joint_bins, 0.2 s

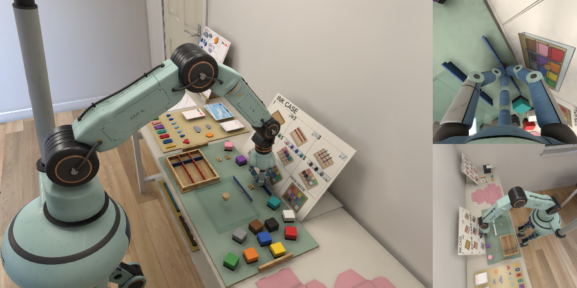R joints 0 49 84 0 37 60, 578 -3 30, 6 0 -100, 50 -87 3, 1, tips 0 -7 146, 9 6 147, -7 3 146. Torso joints 290. Base. Camera 12 -705 836, 38 71 -59, 90 -44 4

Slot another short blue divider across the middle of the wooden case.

128 124 130 128 130 128 1 128 131 127 124 126 125 131 126 125 128 128 128 128
